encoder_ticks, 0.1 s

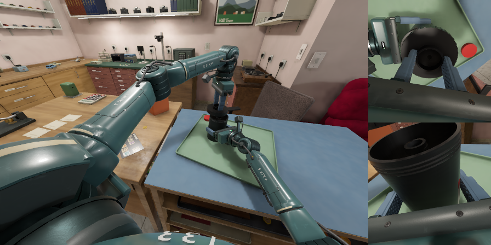R joints 48 -10 -46 57 -123 26 -30, 613 209 924, 52 81 -26, 84 -54 0, 87. L joints 100 22 -89 47 -87 100 161, 616 219 1050, 0 1 -100, 70 72 1, 44. Torso joints 376. Base. Camera 101 51 1320, 66 47 -58, 58 -82 0
2589,1937,1520,2694,649,2344,1703,87,3191,2296,1031,2580,1064,3188,3881,44,376,0,0,2048

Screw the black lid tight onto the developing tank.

2589,1937,1520,2695,647,2344,1705,79,3181,2299,1033,2620,1066,3178,3918,35,376,0,0,2048
